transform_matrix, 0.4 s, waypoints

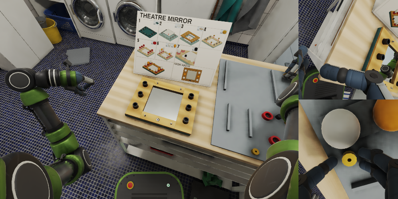R 643 -740 28, -3 1 -100, -84 54 3, 34, tips 0 -26 145, 12 25 147, -12 25 147. L 496 238 110, 36 -46 -81, 5 -86 51, 30, tips 0 -27 116, 12 -74 147, -12 -73 147. Base. Head 0 57. Camera 104 -2 616, 54 0 -84, 0 -100 0
right matrix: -0.538 -0.843 -0.026 0.643 -0.843 0.537 0.014 -0.740 0.002 0.029 -1.000 0.028; gripper: 0.034; thumb: 0.000 -0.026 0.145; index: 0.012 0.025 0.147; middle: -0.012 0.025 0.147
left matrix: 0.931 0.054 0.361 0.496 0.229 -0.856 -0.463 0.238 0.284 0.514 -0.810 0.110; gripper: 0.030; thumb: 0.000 -0.027 0.116; index: 0.012 -0.074 0.147; middle: -0.012 -0.073 0.147
base: 0.000 0.000 0.000
head: 0.001 1.000

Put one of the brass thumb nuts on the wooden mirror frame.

right matrix: -0.538 -0.843 -0.025 0.643 -0.843 0.538 0.012 -0.740 0.003 0.028 -1.000 0.024; gripper: 0.028; thumb: 0.000 -0.021 0.145; index: 0.012 0.020 0.147; middle: -0.012 0.020 0.147
left matrix: 0.931 0.054 0.361 0.496 0.229 -0.855 -0.465 0.238 0.284 0.515 -0.809 0.109
